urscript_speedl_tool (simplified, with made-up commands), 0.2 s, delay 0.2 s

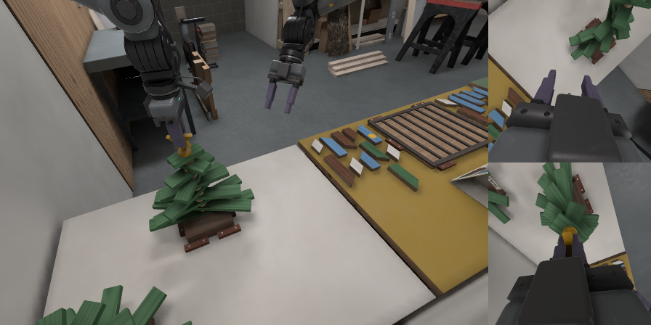R -177 333 426, 0 100 0, -4 0 100, 14. L 80 352 584, -28 82 -49, -87 0 49, 52. Base. Camera 696, -4 70 71, 100 6 0

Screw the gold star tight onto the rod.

right: speedl(in_tool([0.003, 0.004, 0.000, 0.02, -0.03, 1.94]), a=5)
right: rq_move(254)
left: speedl(in_tool([0.000, 0.000, 0.000, 0.00, 0.00, 0.00]), a=5)
left: rq_move(114)
set_base([0.000, 0.000, 0.00])
